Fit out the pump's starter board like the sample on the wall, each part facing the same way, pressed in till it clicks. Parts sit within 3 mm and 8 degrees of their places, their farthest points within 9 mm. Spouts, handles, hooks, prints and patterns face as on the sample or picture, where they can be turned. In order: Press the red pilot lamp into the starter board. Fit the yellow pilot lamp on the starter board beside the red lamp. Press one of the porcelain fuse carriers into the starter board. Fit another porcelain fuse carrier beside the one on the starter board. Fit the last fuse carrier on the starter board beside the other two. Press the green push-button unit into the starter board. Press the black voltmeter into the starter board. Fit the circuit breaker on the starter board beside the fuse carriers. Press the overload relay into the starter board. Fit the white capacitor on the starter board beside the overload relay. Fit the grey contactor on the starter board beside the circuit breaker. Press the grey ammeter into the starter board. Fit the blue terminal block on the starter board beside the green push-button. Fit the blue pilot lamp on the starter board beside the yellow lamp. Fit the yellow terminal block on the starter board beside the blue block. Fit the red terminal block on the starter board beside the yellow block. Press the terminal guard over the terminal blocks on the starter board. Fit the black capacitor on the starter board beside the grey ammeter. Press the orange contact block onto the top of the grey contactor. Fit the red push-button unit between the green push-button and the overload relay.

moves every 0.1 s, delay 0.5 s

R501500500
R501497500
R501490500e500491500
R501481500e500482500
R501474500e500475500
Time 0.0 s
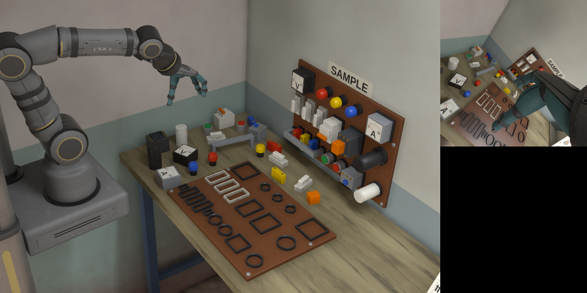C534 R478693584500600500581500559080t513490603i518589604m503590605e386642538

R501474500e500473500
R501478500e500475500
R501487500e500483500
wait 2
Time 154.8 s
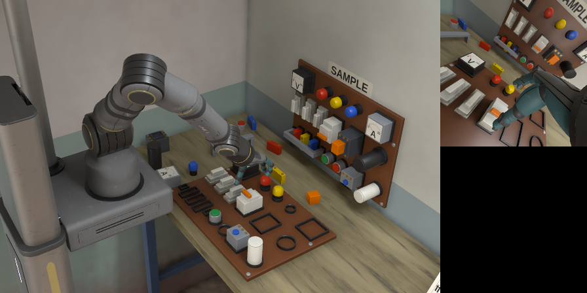C534 R522744570492598517586498552080t512492604i518586605m504587605e464640512

R461502555506501503500e516504526
R458503553506501504500e516506525
R455504550506501504500e517509525
R452504547506500504500e517511527
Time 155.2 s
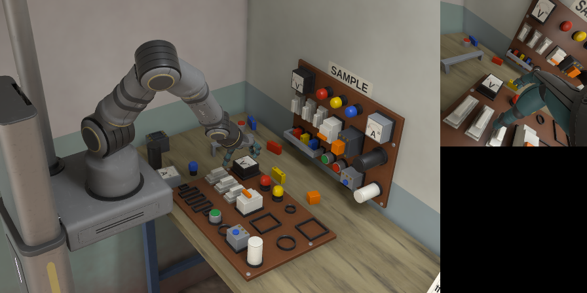C534 R512744592487596524586499550080t512492604i518586605m504587605e470639524

R449504543507500504500e517513529
R446505540507501504500e518516531
R444506537506501504500e519520534
R442507534506501504500
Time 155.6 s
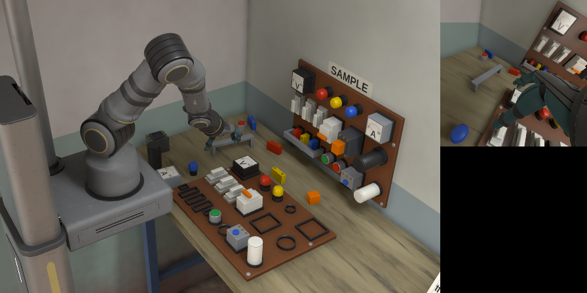C534 R498745610484594530587499549080t512492604i518586605m504587605e475641533

R442508529506500504500
R444509524506500504500
R451510519
R460511514503500502500
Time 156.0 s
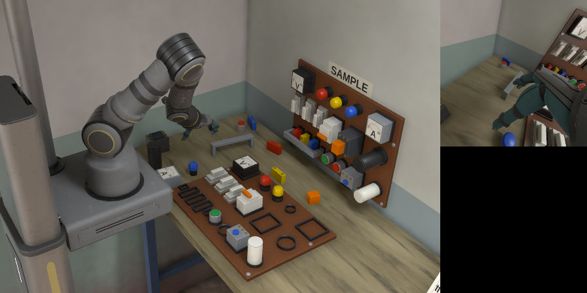C534 R482746623480591537587499549080t512492604i518586605m504587605e479644541

R474512509
R486511505
R495508503
hold
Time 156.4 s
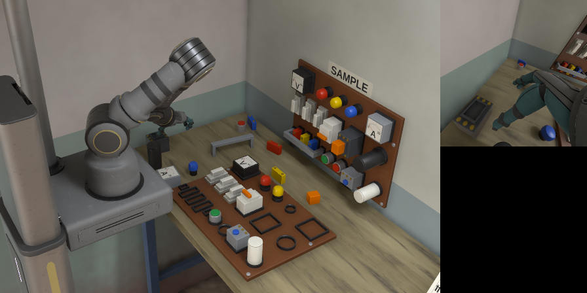C534 R462749633476587543588500548080t512492604i518586605m504587605e485652554

hold
hold
hold
hold
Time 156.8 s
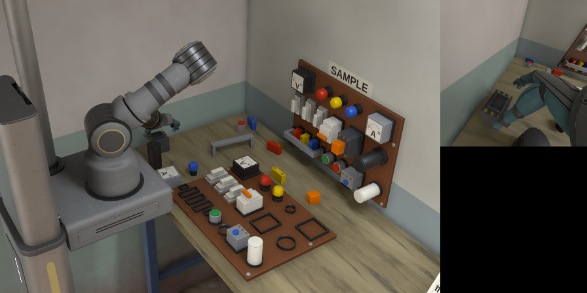C534 R453754637475586544588500548080t512492604i518586605m504587605e486660565

R501499499
hold
R501499499
R501499499
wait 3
R499506502t500507501i500496500m500495500
R497513505
R496519508i500495500m500495500e503522516
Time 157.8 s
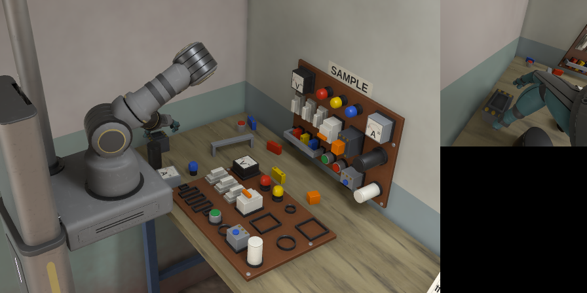C534 R453754637475586544588500548080t512492604i518586605m504587605e486660565

R495521510t500503500i500496500m500495500e503524517
R496518509t500503500i500495500m500495500
R496513507i500495500m500495500
R498508504t500503500i500496500m500495500
Ri500495500m500495500
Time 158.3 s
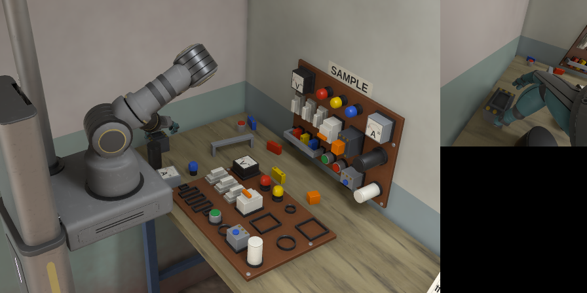C534 R452756638475586544588500548072t513498605i518582605m504583605e486662567

R500501500i500495500m500495500
Rt500498500i499500500m499500500
Rt500510500i500494500m500497499
Rt501522499i500487499m500493499
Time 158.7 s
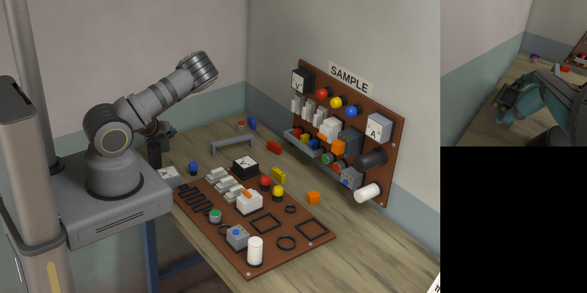C534 R451763641475586544588500548062t513501605i518576605m504576605e487669573

Rt502530497i500481499m500490499
Ri499481498m500490499
Rt501529496i499480498m500488499
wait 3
R500500499
hold
hold
R500494499
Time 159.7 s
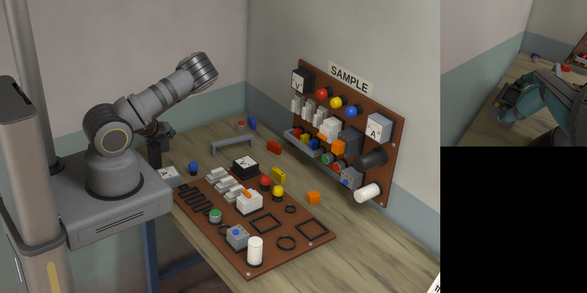C534 R451763641476586544588500548057t513504605i518573605m503574605e487670573

R503487498
R515477495
R529471491
R544468484e501465452
R554470478500499500500
R559474472t504529496
R560477468
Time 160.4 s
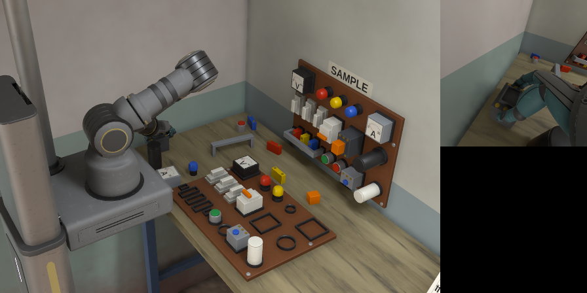C534 R451761641475586544587500548057t512504605i517573605m503574605e487668572

R559480465500499500500
R557482461
R555484458500499500500
R554485455
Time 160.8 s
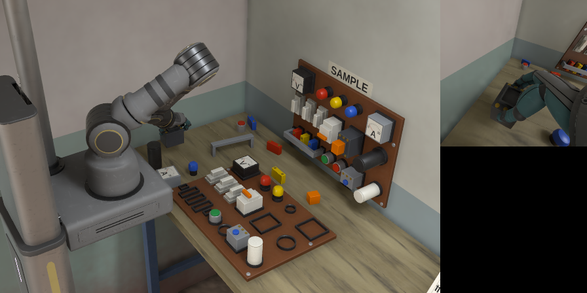C534 R466751636475586544587500549057t511504605i517573605m503574605e487657558

R552487452
R550488450500499499500
R547489447
R544491445500499500500
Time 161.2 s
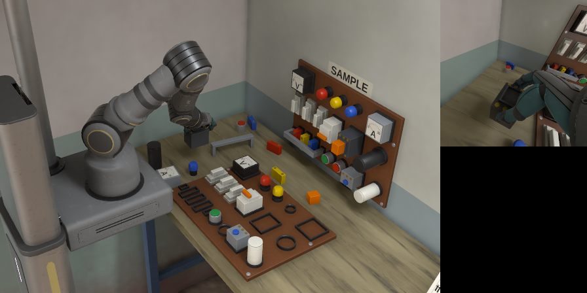C534 R486745624474586544587501550057t513504605i517573605m503573606e483647539

R542492443
R539494441500499500500
R536495439
R533497437
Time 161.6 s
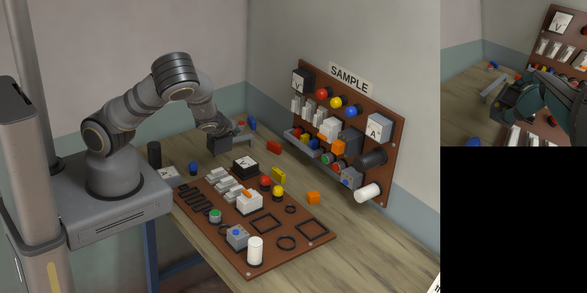C534 R503740608474586543586500551057t513504605i517573605m503573606e477646521

R529500436499499500500e483515473
R526503435e485516476
R522507435500499500500e487518478
R519511436
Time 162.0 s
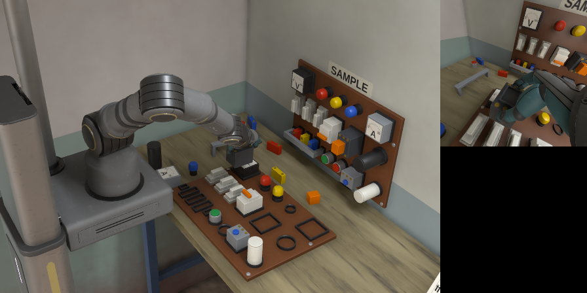C534 R517738588474586543585500552057t513504605i517573605m503573606e471650506

R514519444500499500500
R509525454
R505532471
R502533485
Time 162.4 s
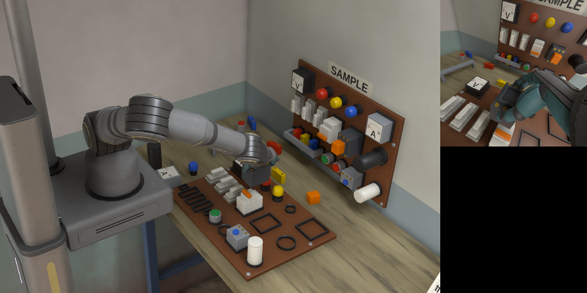C534 R527739566473586543585500553057t513504605i517573605m503573606e465656495

R501529496
R500520500
R500511501
hold
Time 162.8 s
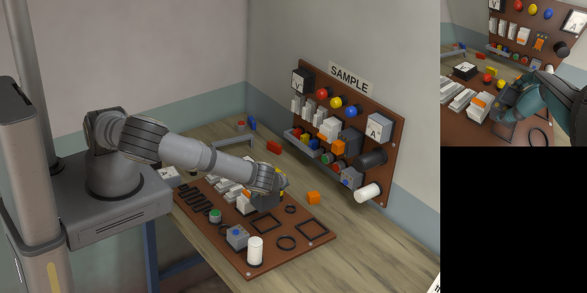C534 R532746548473586543584500554057t513504605i517573605m503573606e463664488

hold
hold
hold
hold
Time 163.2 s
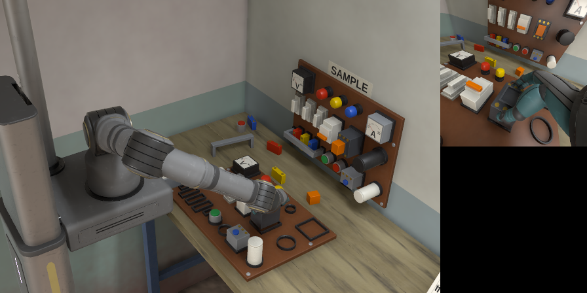C534 R532756546472586543584500554057t513504605i517573605m503573606e465672486

hold
hold
R500498501t501529496m501489498
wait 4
R501498501499500499500
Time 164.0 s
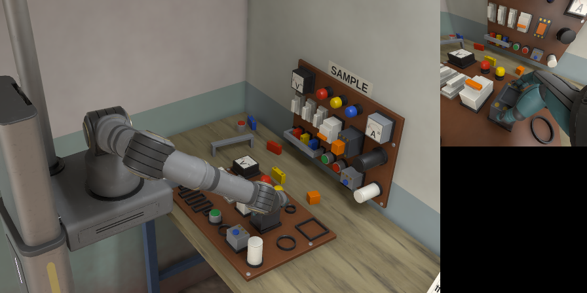C534 R532757546473586542584500554057t513504605i517573605m503573606e465672486

R501498502498500498500
R501500502
R501503501
R500505501t504529496
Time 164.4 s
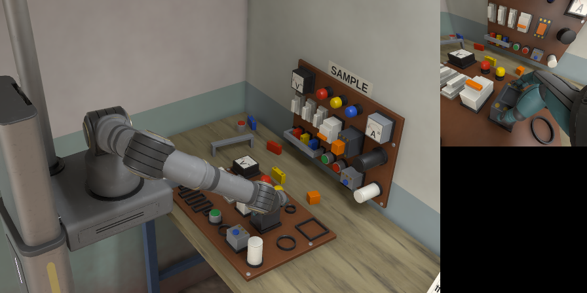C534 R532756546473586542584500554057t512504605i517573605m504573605e465672486

R500505500
hold
hold
hold
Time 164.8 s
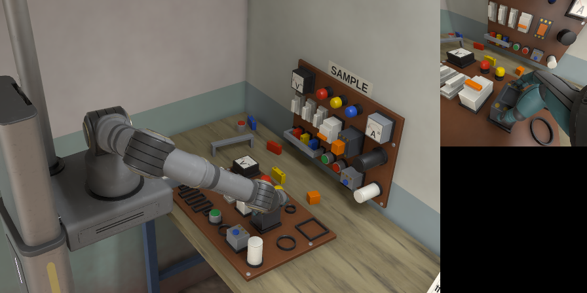C534 R533757546474588541584500554057t512504605i517573605m504573605e465671486

hold
R500500501
R500502501
R500504500
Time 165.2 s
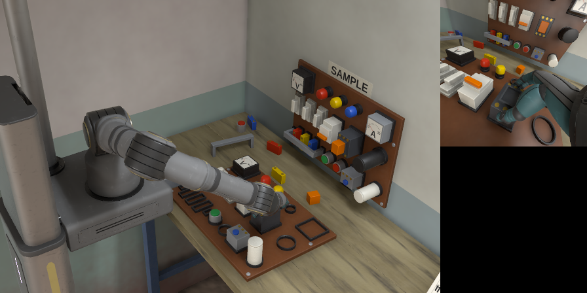C534 R533759546474588541584500554057t513504605i517573605m504573605e466672486

R500505500
R500506500
R500508500
R500510501
R499512501
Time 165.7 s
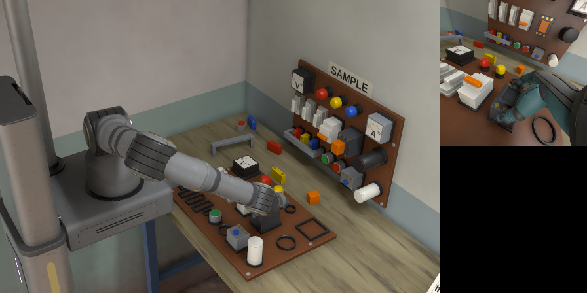C534 R532759546474588541584500554057t513504605i517573605m504573605e466673486

R499514501
R499515501
R499516501
R501499501500500500500
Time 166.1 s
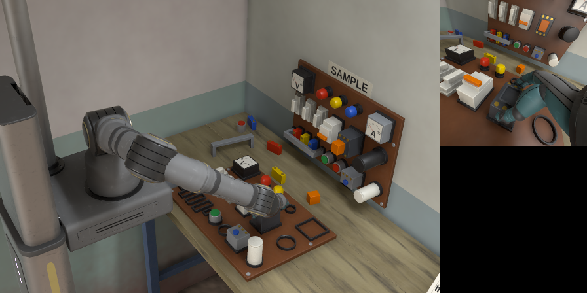C534 R533760546474587541584499554057t515503605i518573605m504573605e466674486

hold
hold
hold
R501501500
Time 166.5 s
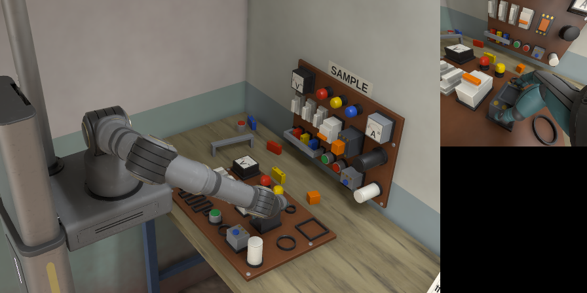C534 R533761546475587541584499554056t516503605i519572605m505572605e467675486

hold
Rt500517500i500490500m500495500
R501500501499501500500t500502500i500499500m500499500
R501496501t500499500i500501500m500501500
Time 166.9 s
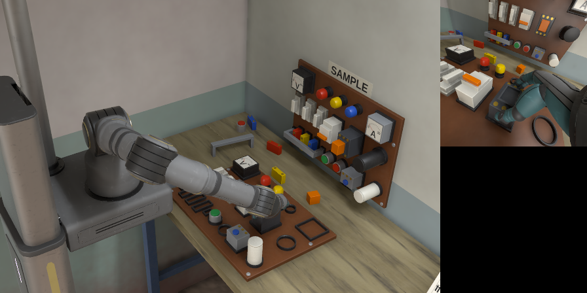C534 R533760546474587541584499555057t515503605i518572605m504572605e467674486

R501488501t500499500i500502500m500502500
R501479502499500500500t500499500i500502500m500502500
R502472506t501499500i500503500m500503500
R504473514497500499500t500494500i500509500m500509500
R507480528494501497500t499494500m500510500
R508488541491502495500t498496500i500507500
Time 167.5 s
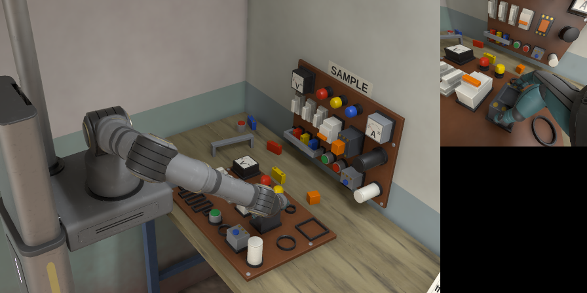C534 R533759546475588541584499554060t515500604i518573605m504573605e467674486

R506493551489502493500m499503500
R501497555488502492500
R495499557487502492500
R487502556487502492500t499500500i499500500
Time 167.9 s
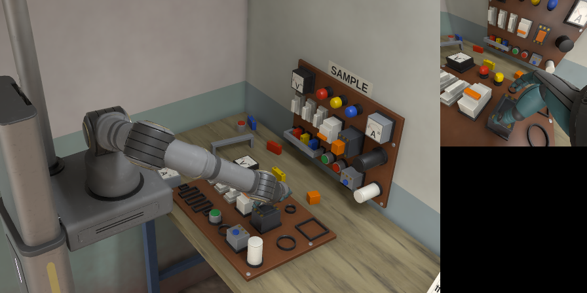C534 R534751549475589539584499554071t515496604i518580606m504579605e466667488

R480502553487502493500
R474503547488502493500
R470503541488502493500
R468503535489502493500
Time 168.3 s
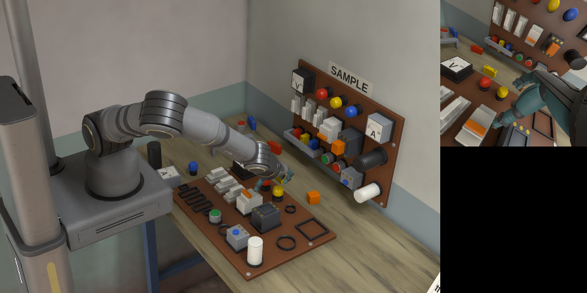C534 R535749568484595526586500552078t514493604i518584606m503584605e474653505

R467502530490502494500
R466503526490501494500
R465503523490501494500
R463504521490501494500e477494538
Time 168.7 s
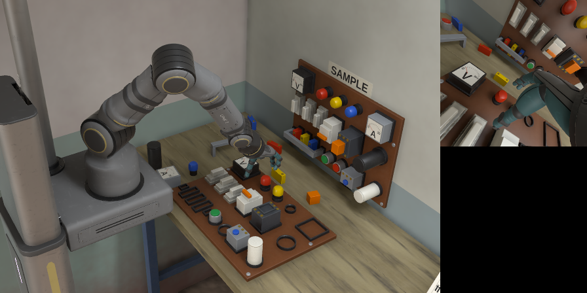C534 R529750582492599513587501550078t513493604i517585605m503584605e476643525

R460504520489501495500e478496533
R456506518489502495500
R452506517488502495500
R449507515487502494500
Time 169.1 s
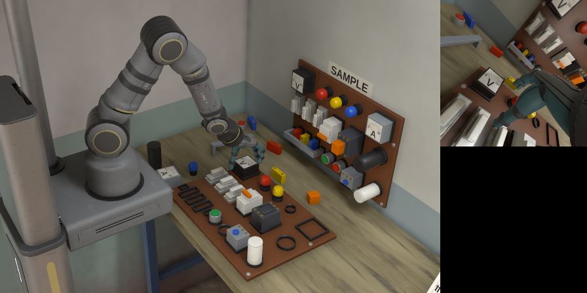C534 R518751592500600501588500548078t513493604i517585605m503584605e470637547

R447507512486502494500
R445507510486502494500
R444507508486502494500
R444507506486502494500
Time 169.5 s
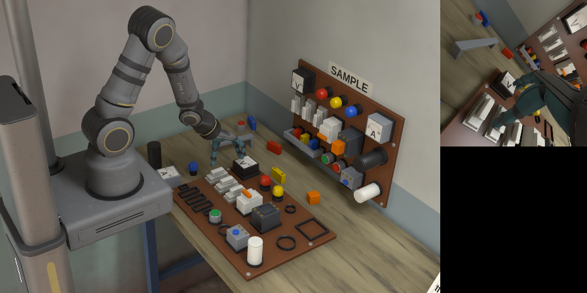C534 R504753598506599489589499546078t513493604i517585605m503584605e462635560

R445508504486503494500
R449508502488502495500
R455508500490502496500
R466508498
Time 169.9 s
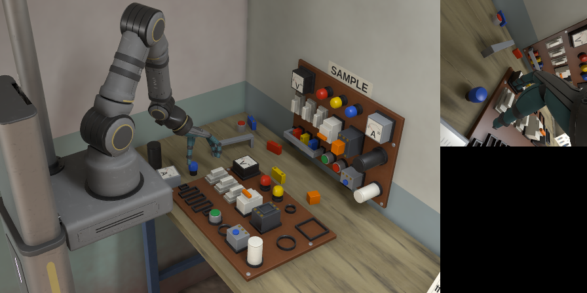C534 R486755602514595473590500544078t513493604i517585605m503584605e456636569

R480508496497501499500
R492508496
hold
hold
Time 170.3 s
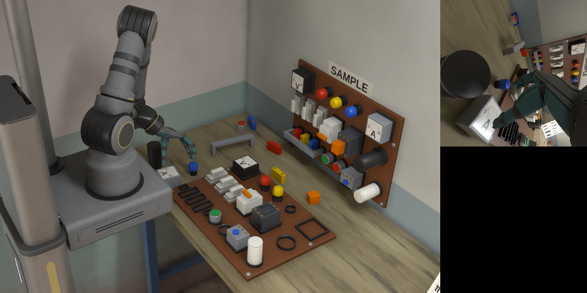C534 R468757603520589458591500542078t513493604i517585605m503584605e451642580

hold
hold
hold
hold
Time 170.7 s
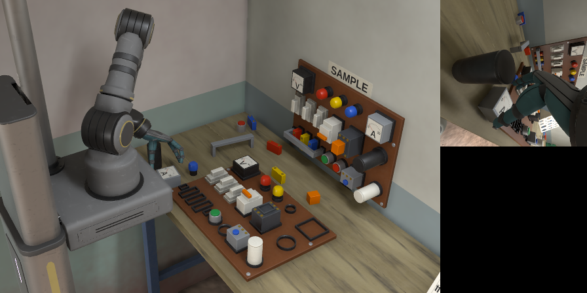C534 R461760602521587454591500541078t513493604i517585605m503584605e448646586

R502500499
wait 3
R502506495t500503500i500498500m500498500
R502512490t500505500i500495500m500495500
R503516488t500505500
R504515490t500504500i500496500m500495500
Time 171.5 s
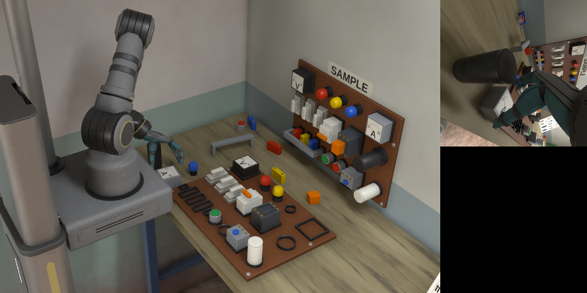C534 R461761602521587455591500541078t513493604i517585605m503584605e449646586

R503511493t500505500i500496500m500495500
Rt500505500i500496500m500495500
Rt500505500i500496500m500495500
Rt500505500i500496500m500495500
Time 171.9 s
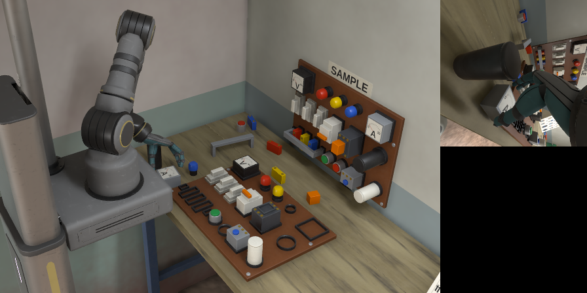C534 R461763600521587454591500541071t513497605i517581606m503581605e449647587

Rt500504500i500496500m500495500
Rt500499500i500496500m501500500
Rt500501500i500501500m500499500
Rt500512500i500495500m500496500
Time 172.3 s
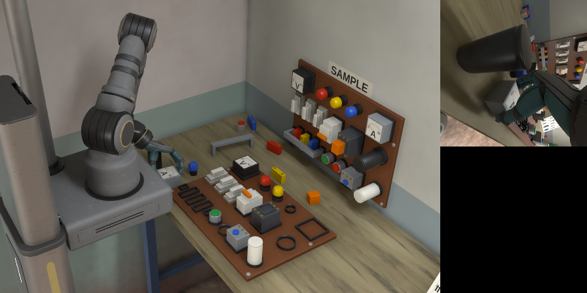C534 R462767598521587455591500541059t513503605i517575606m503575605e449650589

Rt501524498i500488499m500492499
Rt502531495i500481498m500490498
Rt501529495m500489498
Rt501529494i500480497m500488498
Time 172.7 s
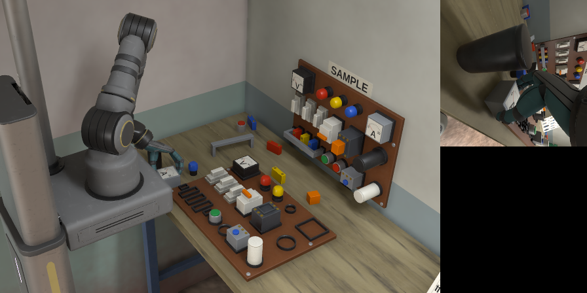C534 R462767598521587455591500541056t513504605i517573606m504573605e449650589

R501497499
R502491499
R506481498
R514470497500499500500
R526464495
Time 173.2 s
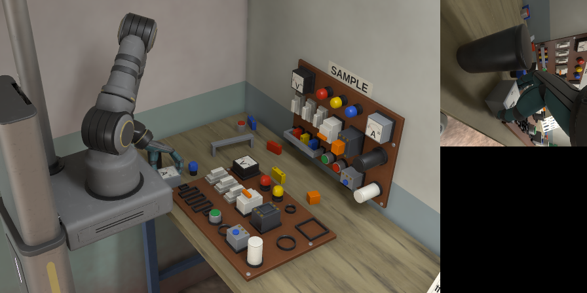C534 R462767598521587455591500541052t513507605i518572605m503572605e449650589

R540463492499498500500
R552468489499498500500
R560473487500498500500
R563479484500498500500
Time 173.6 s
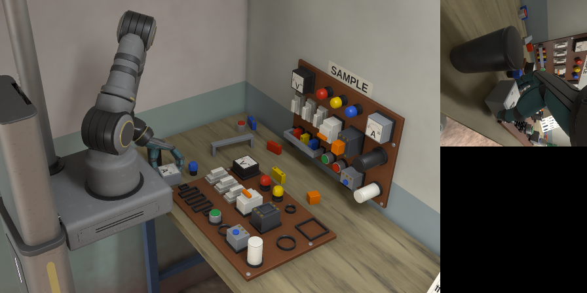C534 R463763598521587455591500541052t513507604i518571605m503572605e449648587

R564484482500498499500
R564488480500498499500
R564491479500498499500
R563493476500497500500
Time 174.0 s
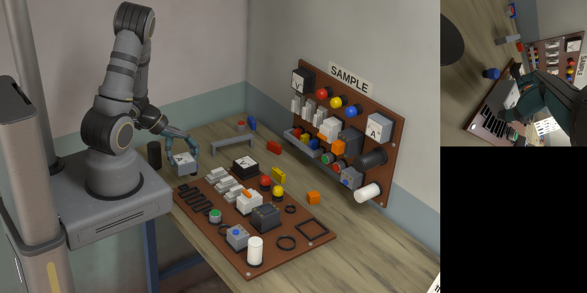C534 R477751595521587455590501543052t513507604i518571605m503572605e450637575

R563495474t503530495i499481498
R562497472500498500500
R561499471500498499500
R560501468500497499500
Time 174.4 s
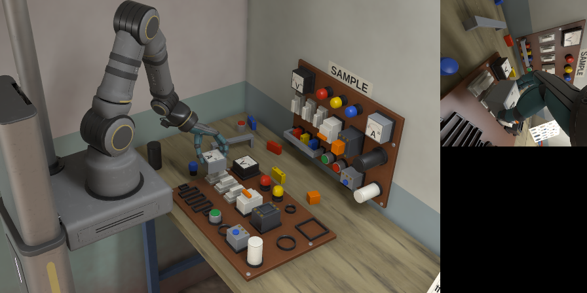C534 R499746589522587455589500545052t513507604i518571605m503572605e453633565

R559503466
R557505463500498500500
R554507460500498500500
R551509457500498500500e531516477
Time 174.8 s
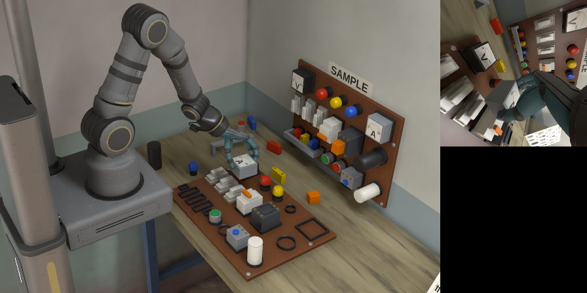C534 R520744581523587456588501548052t514507605i517572605m503572605e458634561

R547511454500497500500t500530494m501489498e532518471
R542514452
R536517451501498499500
R527519455
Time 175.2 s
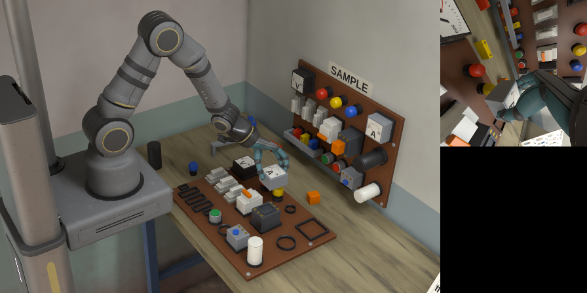C534 R540746569525586456587501550052t514507605i517572605m503572605e467637558

R518521462500499499500
R510519474500499500500
R505517486
R502512495
